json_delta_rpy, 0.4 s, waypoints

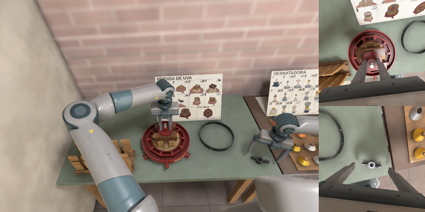R 412 -332 70, 0 0 -100, -50 -87 0, 128. L 594 148 184, 0 0 -100, -13 -99 0, 36. Base. Camera 30 228 925, 70 -7 -71, -15 -99 -5

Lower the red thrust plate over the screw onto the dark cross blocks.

{"right": {"position": {"x": -0.6, "y": 0.0, "z": -10.2}, "grip": 0.84}, "left": {"position": {"x": -0.4, "y": 0.1, "z": -1.1}, "grip": 0.42}, "base": {"forward": 0.1, "left": 0.1, "turn_left": 0.0}}
